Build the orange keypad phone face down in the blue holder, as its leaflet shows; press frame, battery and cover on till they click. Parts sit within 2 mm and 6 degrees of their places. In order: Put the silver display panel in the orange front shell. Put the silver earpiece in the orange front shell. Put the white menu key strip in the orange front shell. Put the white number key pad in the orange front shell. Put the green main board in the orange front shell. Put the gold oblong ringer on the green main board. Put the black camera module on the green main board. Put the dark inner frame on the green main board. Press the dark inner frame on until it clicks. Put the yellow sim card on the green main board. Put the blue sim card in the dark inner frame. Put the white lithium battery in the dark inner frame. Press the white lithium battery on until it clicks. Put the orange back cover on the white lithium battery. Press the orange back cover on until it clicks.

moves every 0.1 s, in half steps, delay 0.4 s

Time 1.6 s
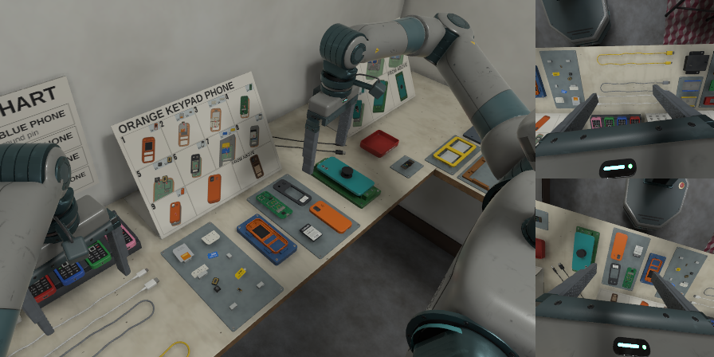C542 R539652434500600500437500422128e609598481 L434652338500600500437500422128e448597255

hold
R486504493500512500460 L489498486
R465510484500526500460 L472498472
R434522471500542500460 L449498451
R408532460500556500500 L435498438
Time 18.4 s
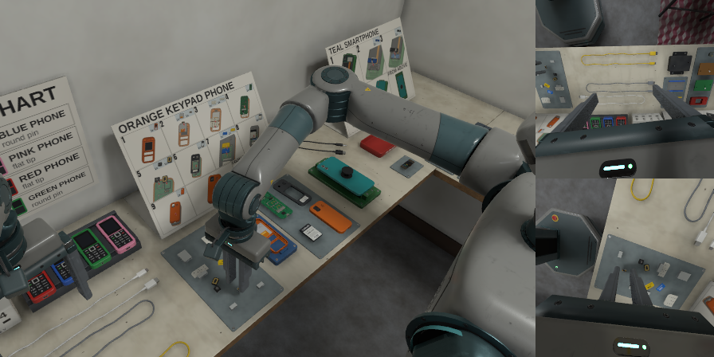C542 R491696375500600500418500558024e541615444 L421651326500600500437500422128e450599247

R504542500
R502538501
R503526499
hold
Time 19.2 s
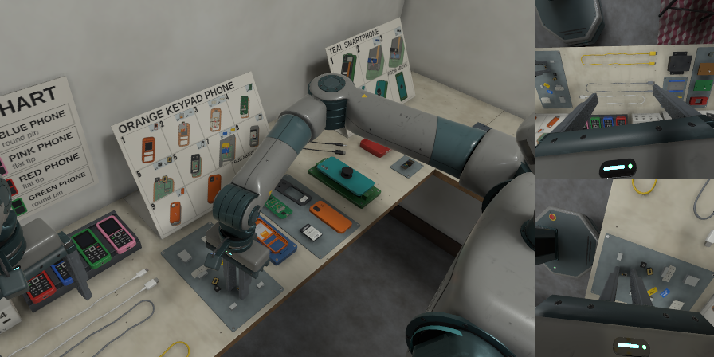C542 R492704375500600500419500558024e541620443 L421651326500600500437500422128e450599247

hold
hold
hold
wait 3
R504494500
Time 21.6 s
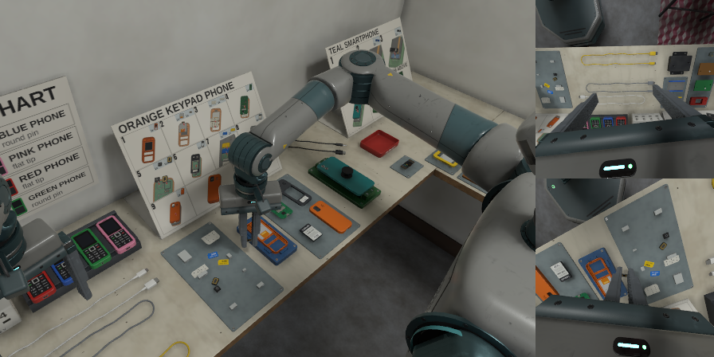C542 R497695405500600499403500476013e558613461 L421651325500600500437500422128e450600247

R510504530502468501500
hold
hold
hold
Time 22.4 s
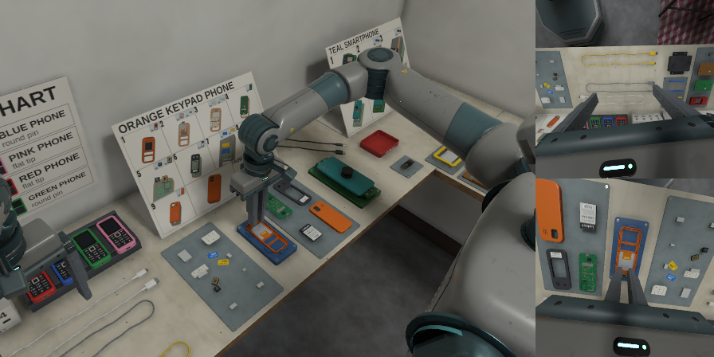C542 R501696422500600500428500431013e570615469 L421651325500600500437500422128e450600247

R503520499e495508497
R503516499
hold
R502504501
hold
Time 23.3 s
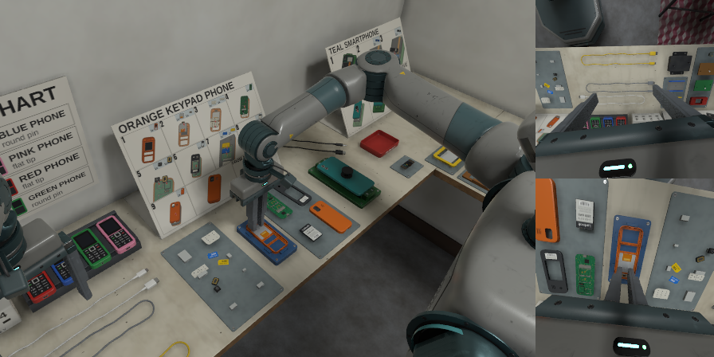C542 R500700422500600500428500431013e570616469 L421651325500600500437500422128e450599247

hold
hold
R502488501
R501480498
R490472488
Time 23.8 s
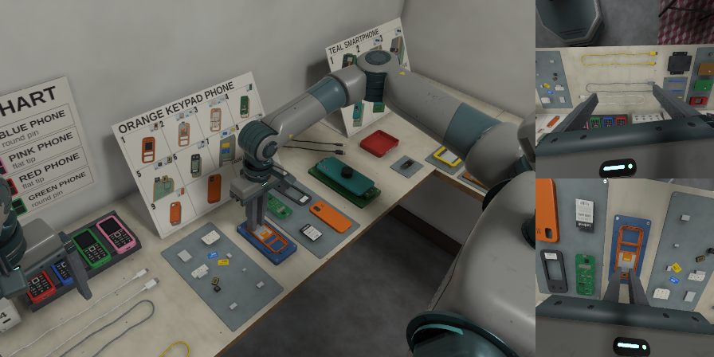C542 R500700422500600500428500431016e570616469 L421651325500600500437500422128e450599247

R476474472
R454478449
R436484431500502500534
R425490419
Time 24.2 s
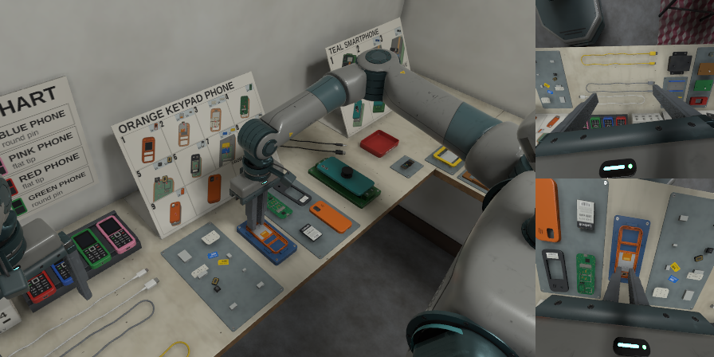C542 R500699422500600500428500431016e570616469 L421651326500600500437500422128e450599247

R422492415
R420494414
R420496414499502502500
R422498415
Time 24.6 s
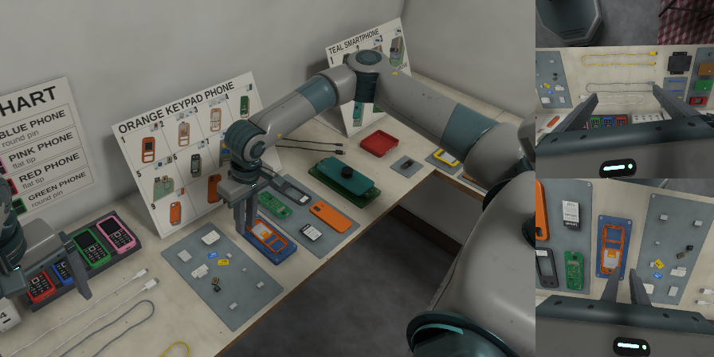C542 R492695414500600500428500431037e563614464 L421651325500600500437500422128e450599247

R428502421
R443504437
R460506455501502503500
R477504475
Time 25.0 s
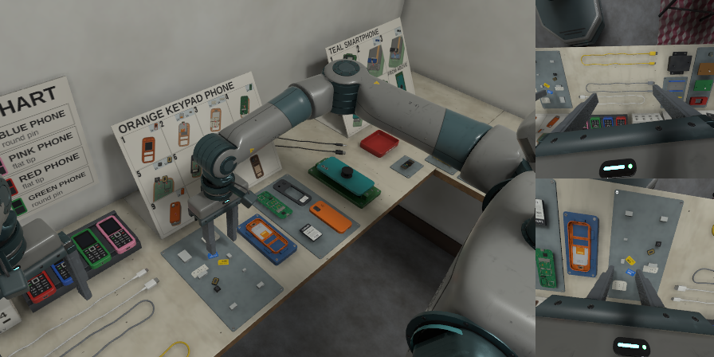C542 R479695400501600500427500432050e548615452 L421651325500600500437500422128e450599247

hold
hold
hold
hold
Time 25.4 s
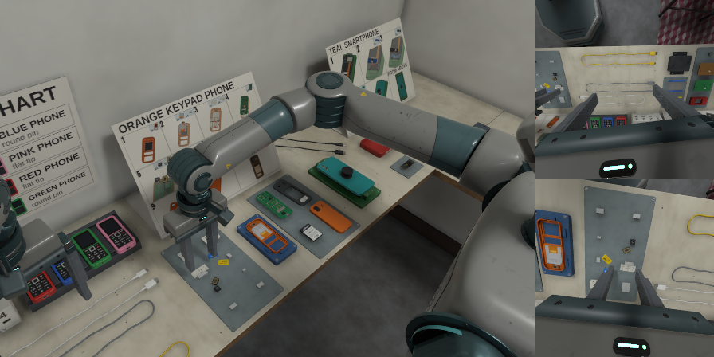C542 R470696390501600500426500432050e538617440 L421651325500600500437500422128e450599247

R503514499
R502528501
R502540501
R502542501e496522494
R503532499
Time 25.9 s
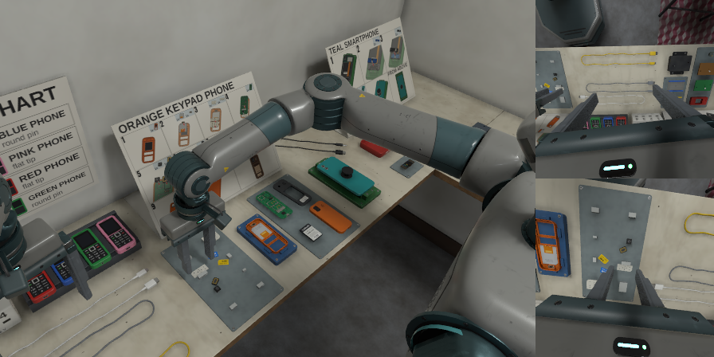C542 R469696389500600500426500433050e537617439 L421651326500600500437500422128e450599247

R504520500
hold
hold
hold
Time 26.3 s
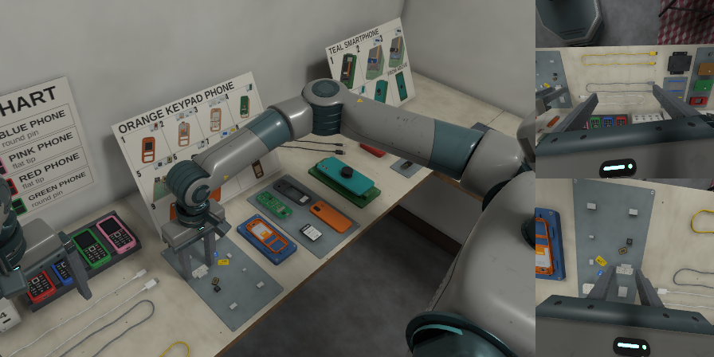C542 R468703389500600500426500433050e537620438 L421651326500600500437500422128e450599247

R502500501500500500487
hold
hold
hold
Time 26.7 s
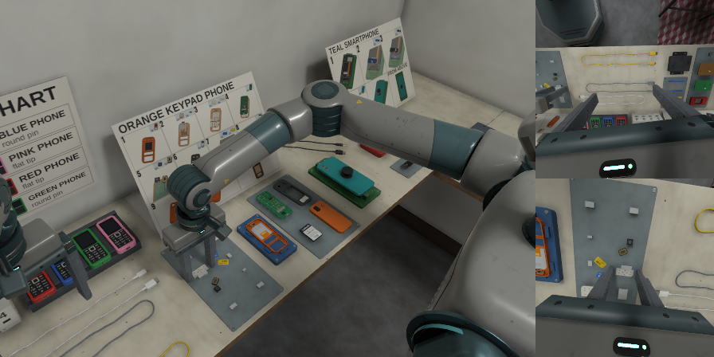C542 R469704389500600500426500433050e537621438 L421651325500600500437500422128e450599247

R503496499500500500497
R503492499
R503482499
R503472499
R511462505
R527458514500498500500
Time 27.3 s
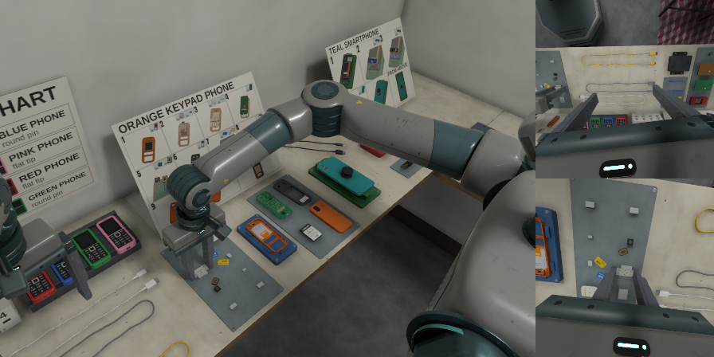C542 R469704389500600500426500433039e537621438 L421651325500600500437500422128e450599247

R551462528
R577470542
R596478554
R607484559498498499500
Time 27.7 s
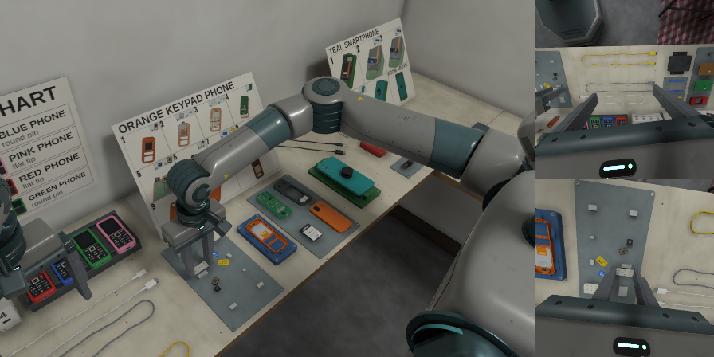C542 R469700389500600500426500433039e537619438 L421651325500600500437500422128e450599247

R610490561
R611494559
R609498558
R606502557501498498500
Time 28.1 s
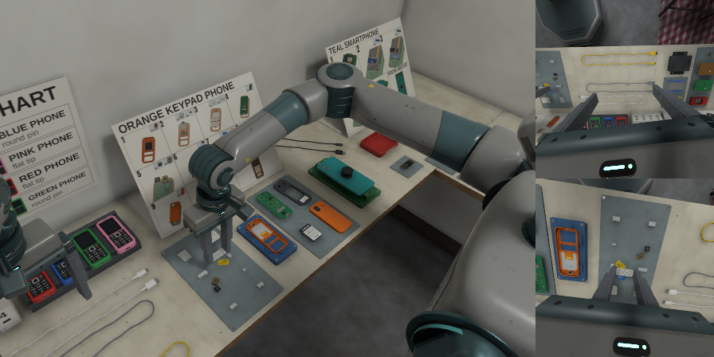C542 R481695396500600500427500432039e544615448 L421651326500600500437500422128e450599247

R593504550e576498553
R572508539e562498541
R548508525
hold
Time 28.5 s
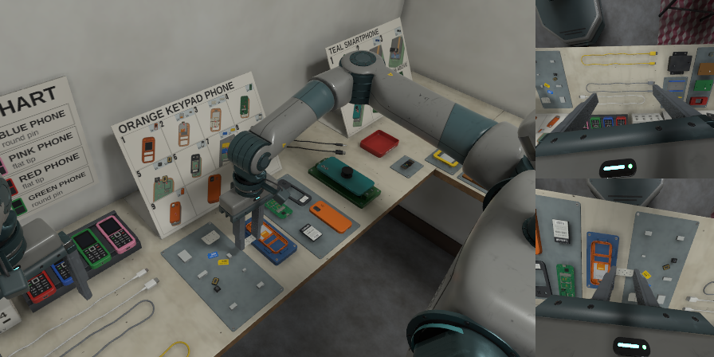C542 R498695405500600500427499431039e559614461 L421651325500600500437500422128e450599247

hold
hold
hold
R504498502
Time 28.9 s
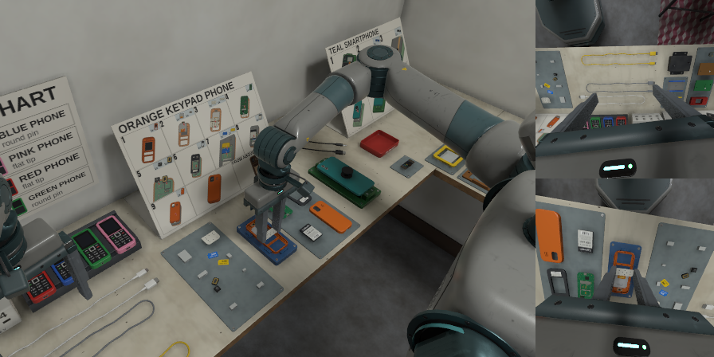C542 R509696411500600500428500431039e570613469 L421651326500600500437500422128e450599247

hold
R504504502
R502508501
R503514499
R503514499
R503512499
hold
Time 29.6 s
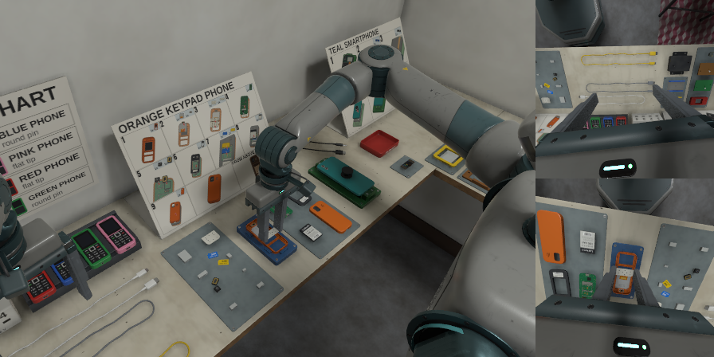C542 R510696412500600500428500431039e571613469 L421651326500600500437500422128e450599247

R502504501
hold
hold
hold
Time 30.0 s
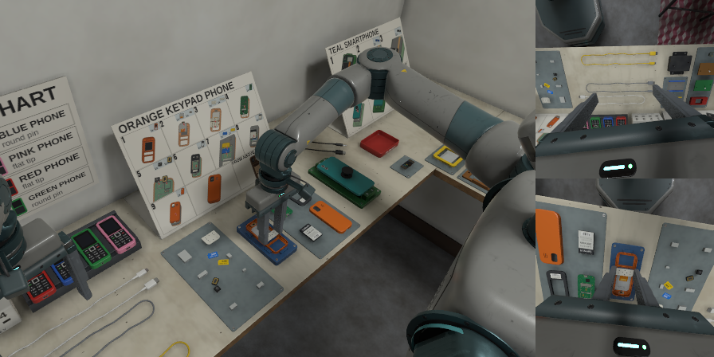C542 R510699412500600500428500431039e571615469 L421651326500600500437500422128e450599247

hold
hold
R504498500499500502503
hold
hold
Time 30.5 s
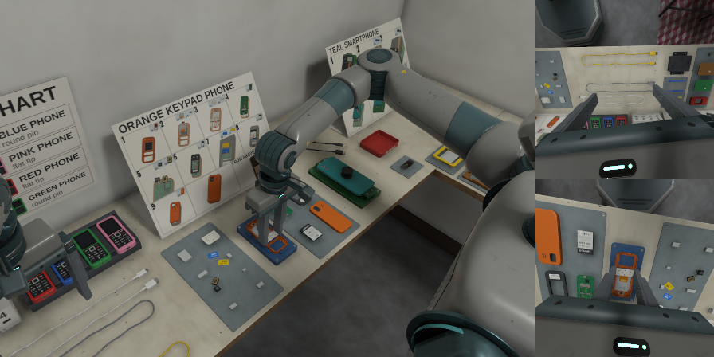C542 R510699412500600500428500431039e570616469 L421651325500600500437500422128e450599247

R503498499
hold
hold
hold
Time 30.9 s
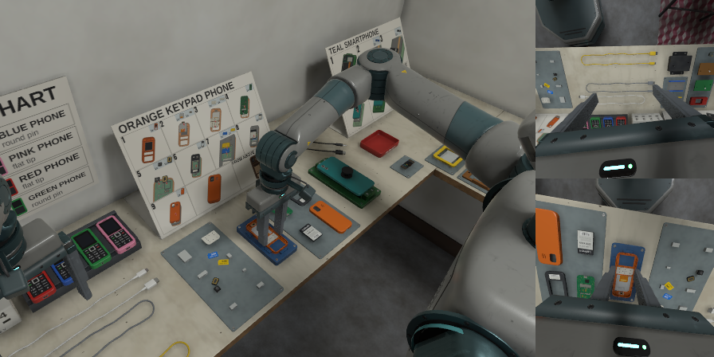C542 R510699412500600500428500431042e571616469 L421651325500600500437500422128e450599247

hold
R502488501
R500480500
R484476501
R464480500
R432484501
R405488501500500500508
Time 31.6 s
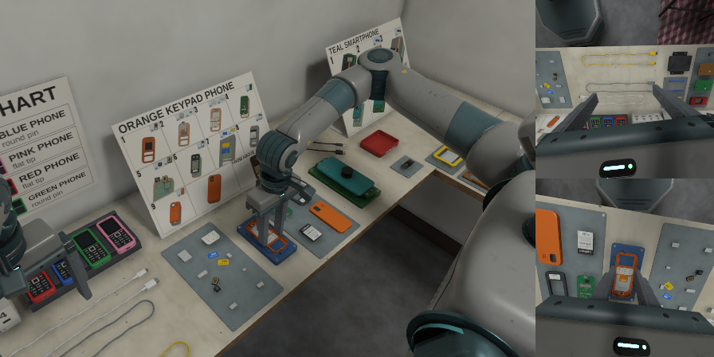C542 R510699412500600500428500431042e571615469 L421651326500600500437500422128e450599247

R389490501
R383492501
R385496501
R392500501
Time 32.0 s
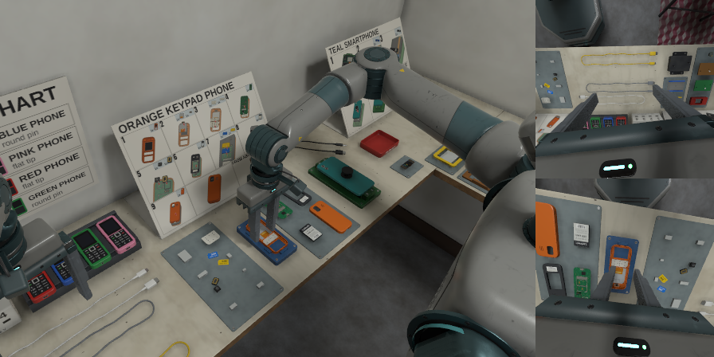C542 R503696412500600499428500431042e568614467 L421651325500600500437500422128e450599247

R414504501
R436508501
R465506502
hold
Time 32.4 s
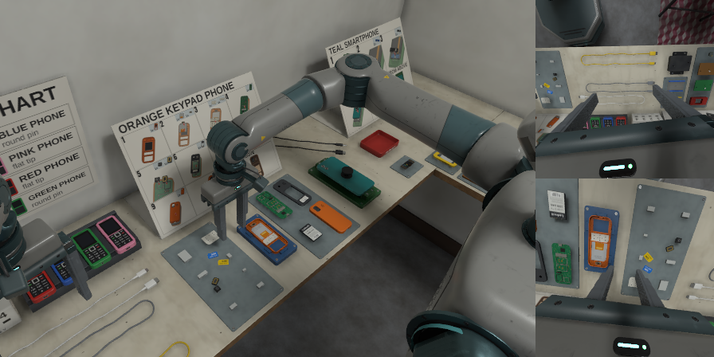C542 R484695412501600499428500431050e556615459 L421651325500600500437500422128e450599247

hold
hold
hold
R502510501
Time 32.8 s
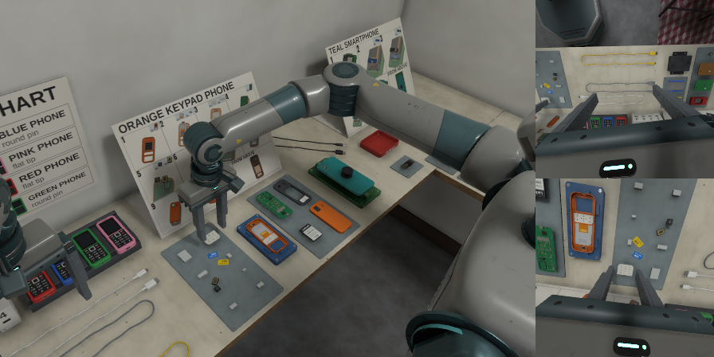C542 R473696412501600499428500431050e548616452 L421651325500600500437500422128e450599247

R502520501
R502530501
R503532499
R503524499
R502514501
